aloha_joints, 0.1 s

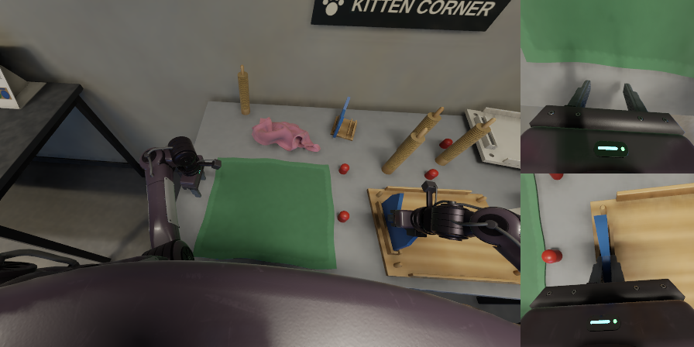R joints -32 63 9 111 -48 -30 82, 394 -399 78, 37 1 -93, 3 -100 0, 12. L joints 15 -5 27 80 -84 -101 -31, 467 261 42, 0 0 -100, -100 0 0, 61. Torso joints 792. Base. Camera 123 5 728, 52 5 -85, 10 -100 0
[0.265, -0.093, 0.469, 1.400, -1.463, -1.768, -0.550, 0.55, -0.556, 1.103, 0.154, 1.941, -0.843, -0.524, 1.435, 0.11, 0.792, 0.000, 0.000, 0.000]

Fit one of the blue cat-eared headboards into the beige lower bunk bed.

[0.265, -0.093, 0.469, 1.399, -1.463, -1.767, -0.550, 0.55, -0.546, 1.098, 0.136, 1.931, -0.831, -0.526, 1.424, 0.00, 0.793, 0.000, 0.000, 0.000]
